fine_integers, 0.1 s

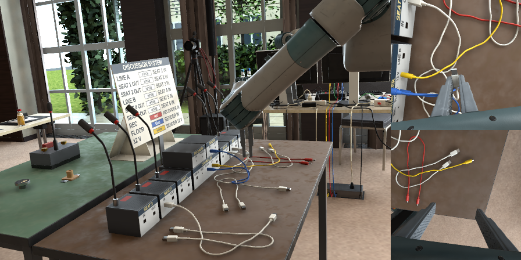R 381 -463 238, -10 0 -99, 0 -100 0, 90. L 487 -85 84, 0 0 -100, -94 -35 0, 14. Base. Camera 46 1338 516, 41 -89 -21, -91 -40 -8
38071,-46284,23788,31355,60,-1613,9039,48708,-8479,8444,25801,-17918,-79,1391,0,0,0

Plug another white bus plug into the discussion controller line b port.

38083,-46279,23781,31358,60,-1616,9039,51418,-9496,8175,29422,-11026,30,49,13,-7,0
